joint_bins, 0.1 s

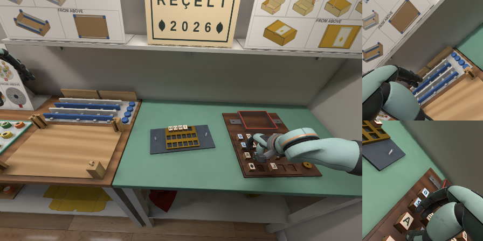R joints 38 92 -40 132 64 -69 91, 471 -324 55, 1 0 -100, 100 -8 1, 30, tips 12 18 105, 20 61 106, 6 60 105. L joints 104 94 -61 112 119 -97 75, 523 303 329, 0 0 -100, -100 0 0, 81, tips 13 10 103, 18 -89 104, 3 -90 105. Torso joints 186. Base. Camera 207 -12 508, 70 -11 -70, -13 -99 3

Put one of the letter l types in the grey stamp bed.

114 148 129 130 118 153 129 95 128 128 128 128 128 128 128 128 128 128 128 128 128 128 128 128 255 128 128 128 128 128 128 128 128 128 128 128 128 128
